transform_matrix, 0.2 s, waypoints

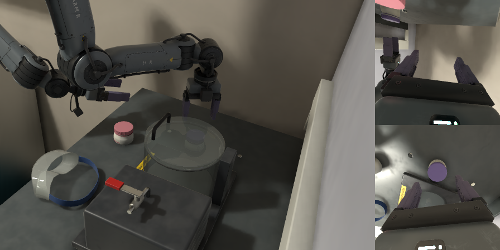R 447 -236 131, 1 0 -100, 93 -36 1, 81. L 289 -7 135, 96 -14 -24, 15 99 0, 85. Base. Camera -136 -922 714, 51 64 -57, 83 -55 12
right matrix: 0.361 0.933 0.008 0.447 0.933 -0.361 0.000 -0.236 0.003 0.007 -1.000 0.131; gripper: 0.081
left matrix: -0.233 0.145 0.961 0.289 0.033 0.989 -0.142 -0.007 -0.972 -0.001 -0.236 0.135; gripper: 0.085
base: 0.000 0.000 0.000

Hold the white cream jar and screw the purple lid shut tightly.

right matrix: 0.364 0.932 0.002 0.447 0.932 -0.364 0.002 -0.236 0.002 0.001 -1.000 0.155
left matrix: -0.233 0.145 0.962 0.289 0.033 0.989 -0.141 -0.007 -0.972 -0.001 -0.236 0.135
